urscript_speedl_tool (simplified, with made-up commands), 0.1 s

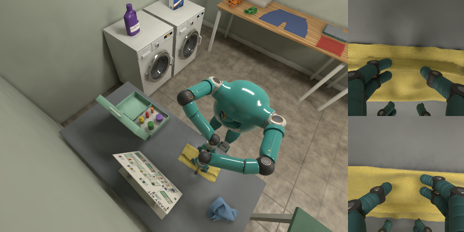R 275 1120 357, -2 100 -6, 91 -1 -42, 45, tips 0 -32 145, 12 31 147, -12 30 147. L 224 1119 272, 5 100 5, -83 1 56, 46, tips 0 32 145, 12 -31 147, -12 -31 146. Base. Camera 1967, 4 86 51, 100 -5 0

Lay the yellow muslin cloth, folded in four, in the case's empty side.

right: speedl(in_tool([0.002, -0.002, 0.077, 0.00, 0.01, -0.04]), a=5)
right: rq_move(164)
right: set_thumb([0.000, 0.000, 0.000])
right: set_index([0.000, 0.000, 0.000])
right: set_middle([0.000, 0.000, 0.000])
left: speedl(in_tool([0.010, 0.000, 0.081, 0.00, -0.03, -0.03]), a=5)
left: rq_move(163)
left: set_thumb([0.000, 0.000, 0.000])
left: set_index([0.000, 0.000, 0.000])
left: set_middle([0.000, 0.000, 0.000])
set_base([0.000, 0.000, 0.00])
